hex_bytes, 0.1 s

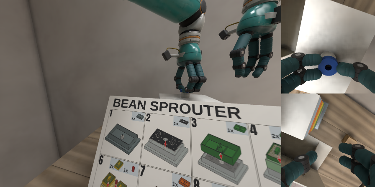R 286 -9 262, 0 100 0, 95 0 32, 33, tips 0 -26 145, 12 24 147, -12 25 147. L 150 58 311, 0 100 -3, -9 3 100, 19, tips 0 20 129, 12 -17 130, -12 -16 130. Base. Camera 313, 0 20 98, 100 0 0

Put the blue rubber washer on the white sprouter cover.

800800800800800800BD2800800800800800800800800800800800800800800800F7180080E8088007F4806800800800800800800
